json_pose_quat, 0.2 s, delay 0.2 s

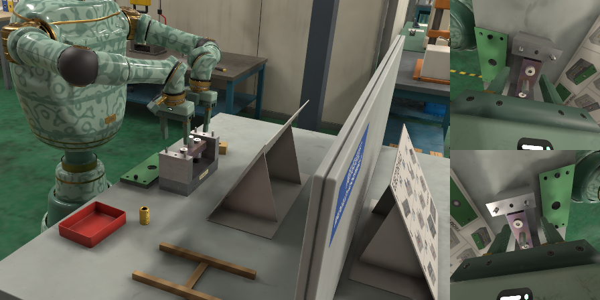R 440 -69 163, -1 12 -99, -100 1 1, 62. L 448 48 163, -2 -13 -99, 100 -2 -1, 62. Base. Camera 1040 -1167 687, -34 85 -41, 92 39 5
{"right": {"position": [0.440, -0.069, 0.163], "rotation": [0.040, -0.702, 0.710, 0.046], "gripper": 0.062}, "left": {"position": [0.448, 0.048, 0.163], "rotation": [0.040, 0.711, 0.700, -0.050], "gripper": 0.062}, "base": [0.000, 0.000, 0.000]}

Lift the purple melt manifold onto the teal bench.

{"right": {"position": [0.458, -0.062, 0.143], "rotation": [0.050, -0.699, 0.712, 0.046]}, "left": {"position": [0.460, 0.047, 0.142], "rotation": [0.050, 0.711, 0.699, -0.050]}}
